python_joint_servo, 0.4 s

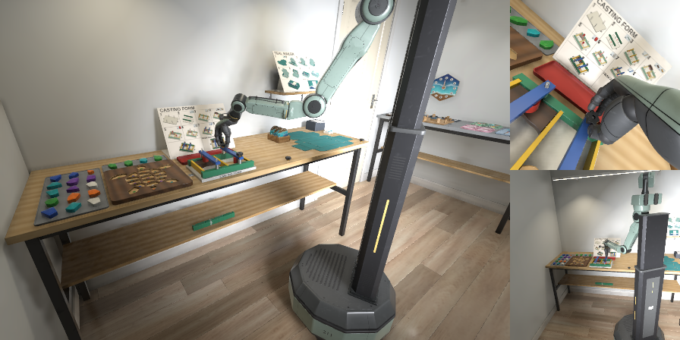R joints -19 21 75 -27 -67 45, 705 137 103, 3 -1 -100, 92 -38 3, 28, tips 13 32 148, 33 78 150, 7 79 150, -14 51 68. Torso joints 832. Base. Camera -40 1166 488, 43 -81 -39, -88 -48 1
arm.servo_j([-0.328, 0.371, 1.305, -0.467, -1.177, 0.793])
arm.gripper.move(0.028)
arm.move_thumb(0.013, 0.032, 0.148)
arm.move_index(0.033, 0.078, 0.150)
arm.move_middle(0.007, 0.079, 0.150)
arm.move_ring(-0.014, 0.051, 0.068)
torso.move(0.832)
base.move(0.000, 0.000, 0.000)

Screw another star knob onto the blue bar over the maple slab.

arm.servo_j([-0.328, 0.370, 1.314, -0.464, -1.186, 0.788])
arm.gripper.move(0.047)
arm.move_thumb(0.018, 0.023, 0.148)
arm.move_index(0.031, 0.089, 0.150)
arm.move_middle(0.008, 0.089, 0.150)
arm.move_ring(-0.014, 0.048, 0.078)
